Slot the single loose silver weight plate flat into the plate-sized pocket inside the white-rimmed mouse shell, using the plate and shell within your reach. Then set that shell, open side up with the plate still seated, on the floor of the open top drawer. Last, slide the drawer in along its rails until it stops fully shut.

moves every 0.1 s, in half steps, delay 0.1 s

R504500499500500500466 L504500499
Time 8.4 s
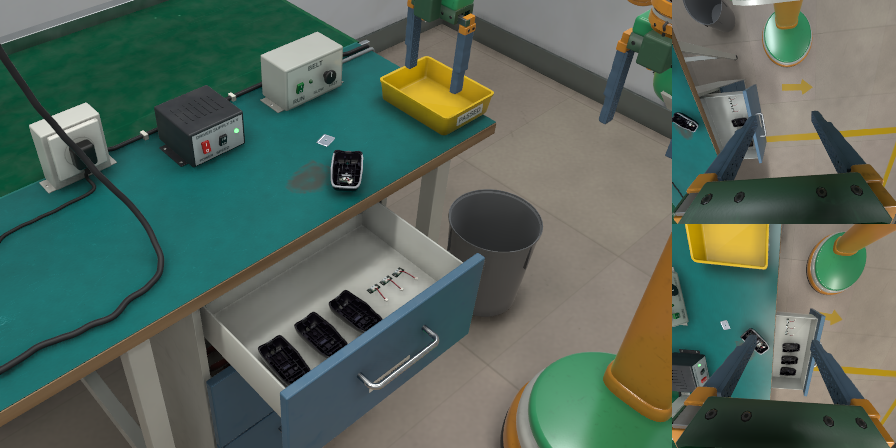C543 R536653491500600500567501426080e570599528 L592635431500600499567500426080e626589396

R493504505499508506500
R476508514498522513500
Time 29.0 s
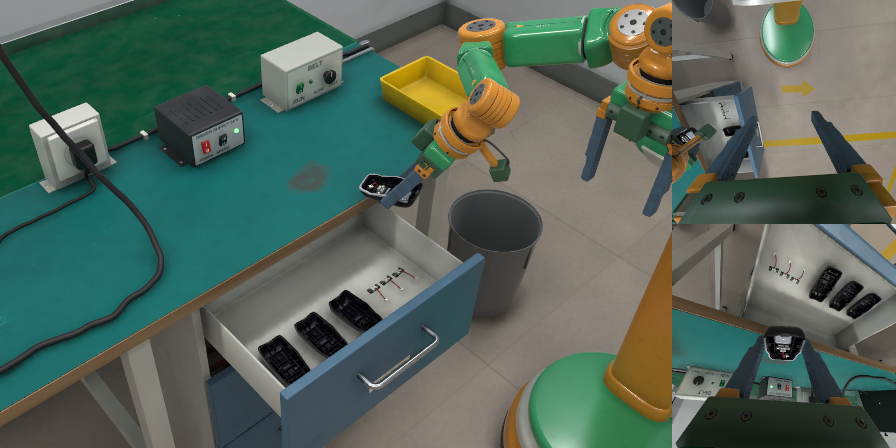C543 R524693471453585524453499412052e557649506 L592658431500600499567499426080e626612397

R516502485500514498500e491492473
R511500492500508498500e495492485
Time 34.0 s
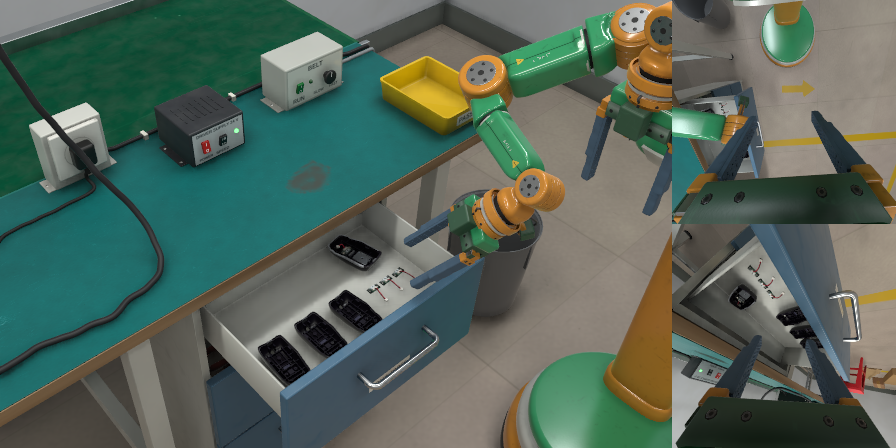C543 R530712450433574510515526405065e558656491 L592658432500600499567499426080e626612397

R510500450518446501500
R510500452518448499500
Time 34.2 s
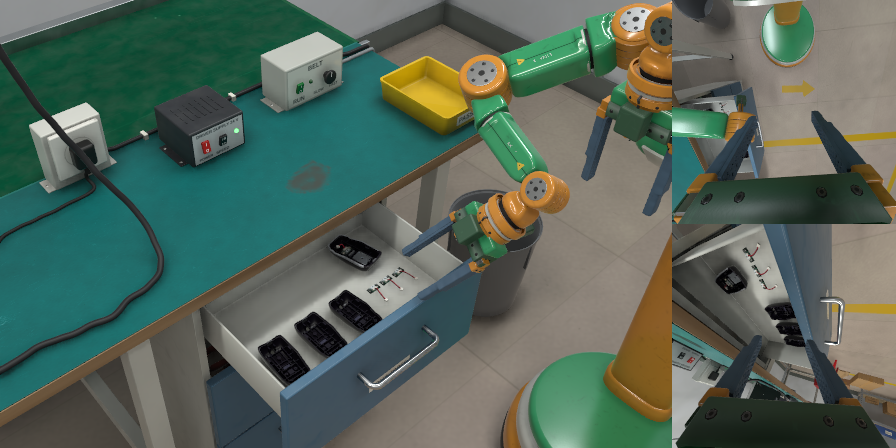C543 R531712443432573499538535414065e557654489 L592658432500600499567499426080e626612397

R511500456516452499500
R508498466512462500500
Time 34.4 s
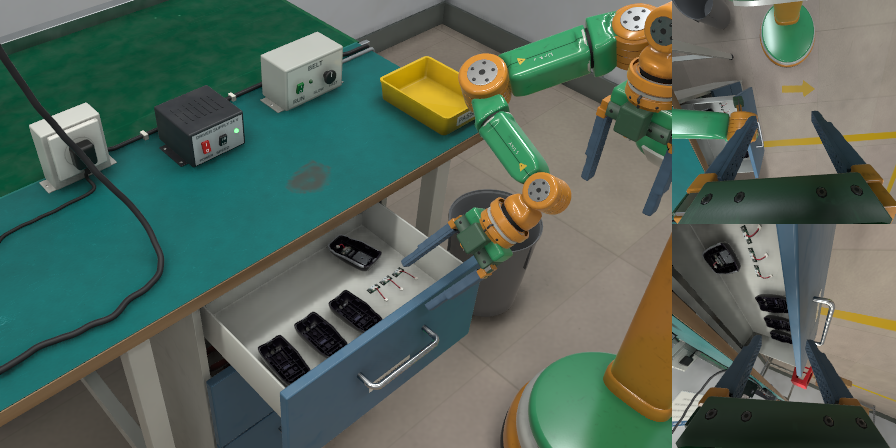C543 R532713438433574492553540425065e556653488 L592658432500600499567499426080e626612397

R507498481508476501500
R505500491
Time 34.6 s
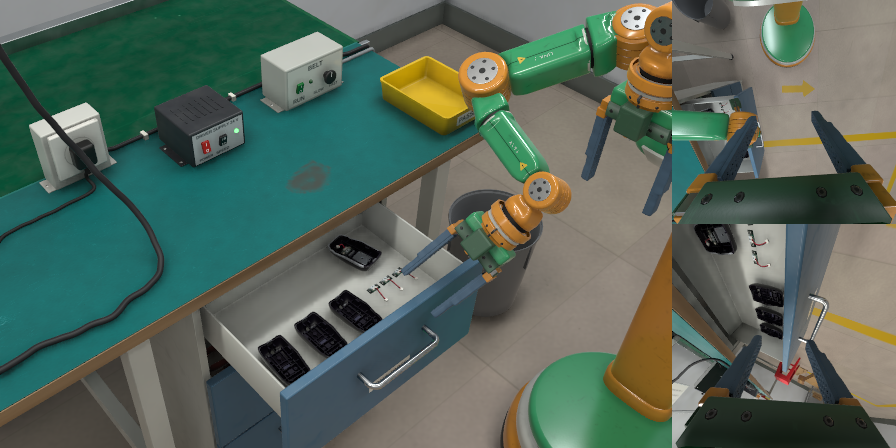C543 R533713436434574488560542432065e556653488 L592658432500600499567499426080e626612397

R502500498500498500500
hold
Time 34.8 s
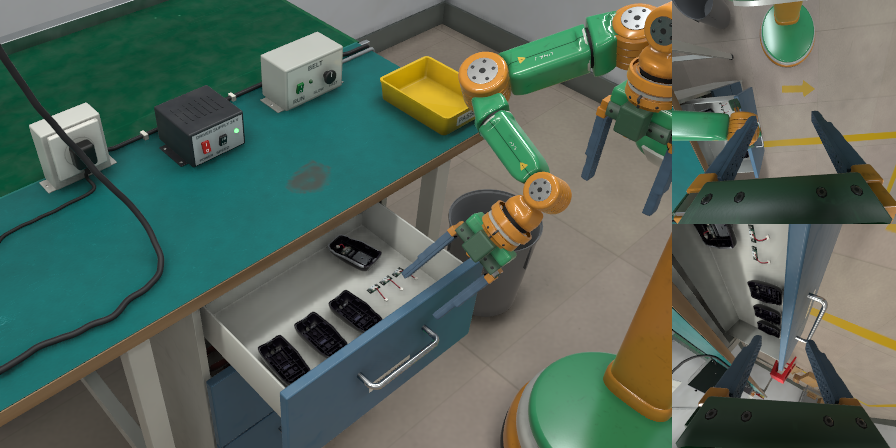C543 R533713435434574487561542433065e556653488 L592658432500600500567499426080e626612397

hold
R515520483500500500463
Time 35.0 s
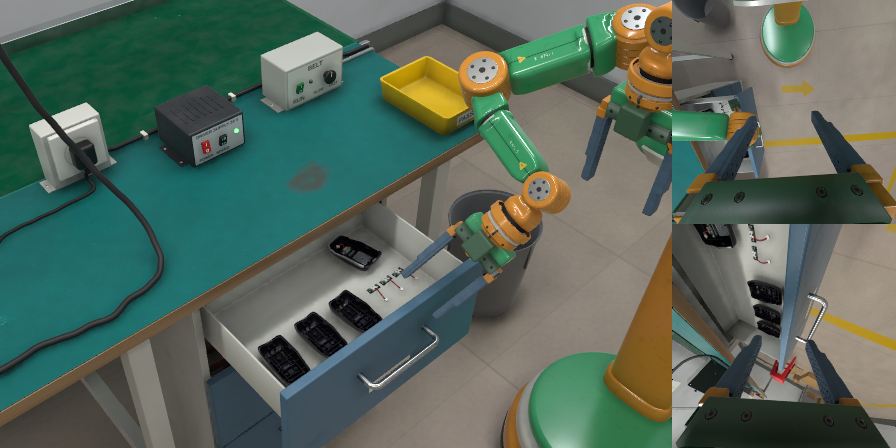C543 R533713435434574487561542433065e556652488 L592658432500600500567499426080e626612397

R529542467
R539560455
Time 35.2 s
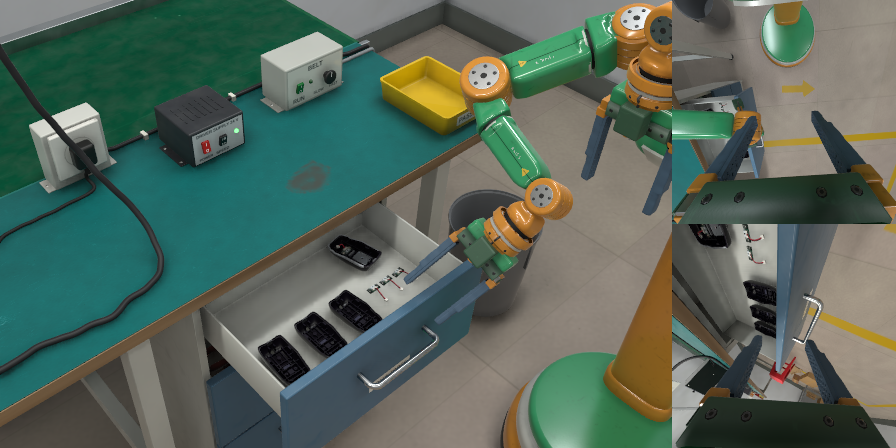C543 R535717432434574487561542433042e558656484 L592658432500600499567499426080e626612397

R538570451
R510568466
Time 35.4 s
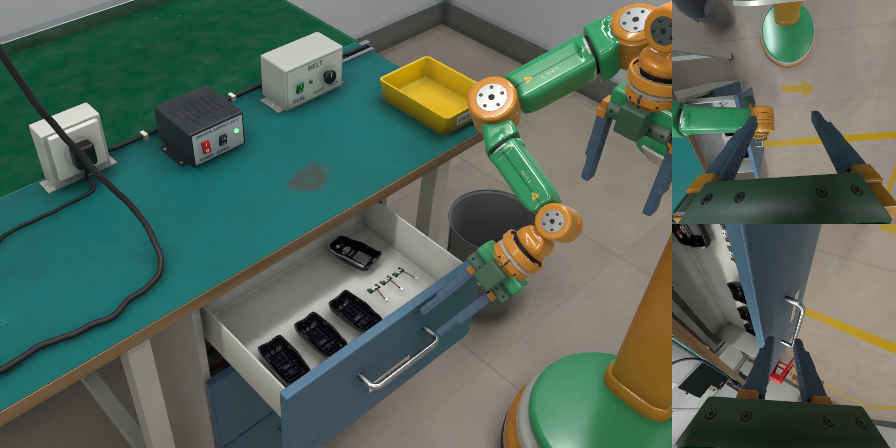C543 R539725426434574488560543433028e562661477 L592658431500600499567499426080e626612397

R479558483
R467544496e507506493
